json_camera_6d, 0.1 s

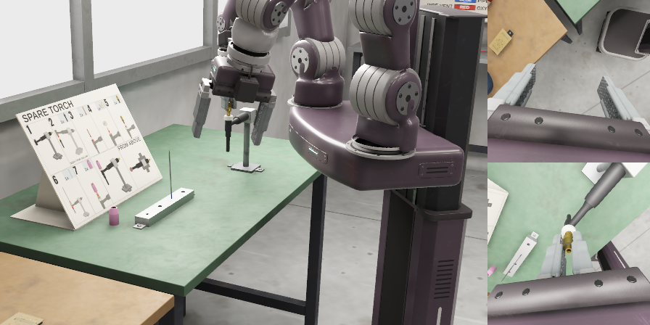R -41 -163 1953, -4 95 32, 91 -10 40, 15. L -28 -51 1178, -25 85 46, 95 11 31, 94. Base. Camera 1445, 3 -95 -30
{"right": {"position": [-0.041, -0.163, 1.953], "rotation": [-0.416, -0.303, 0.858, 0.909, -0.102, 0.405], "gripper": 0.015}, "left": {"position": [-0.028, -0.051, 1.178], "rotation": [-0.208, -0.514, 0.832, 0.946, 0.111, 0.305], "gripper": 0.094}, "base": [0.000, 0.000, 0.000]}

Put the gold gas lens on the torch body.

{"right": {"position": [-0.041, -0.156, 1.956], "rotation": [-0.416, -0.296, 0.860, 0.909, -0.103, 0.404], "gripper": 0.010}, "left": {"position": [-0.029, -0.052, 1.180], "rotation": [-0.209, -0.512, 0.833, 0.946, 0.109, 0.304], "gripper": 0.094}, "base": [0.000, 0.000, 0.000]}
